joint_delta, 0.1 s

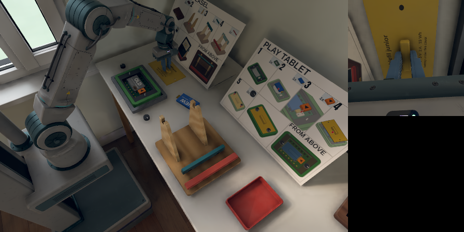R joints -4 36 12 89 -9 56 -68, 608 120 779, -1 0 -100, -100 6 0, 15. Torso joints 333. Camera 173 -568 1473, 34 49 -80, 81 -58 -2

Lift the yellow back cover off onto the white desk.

R500500500500500500500529
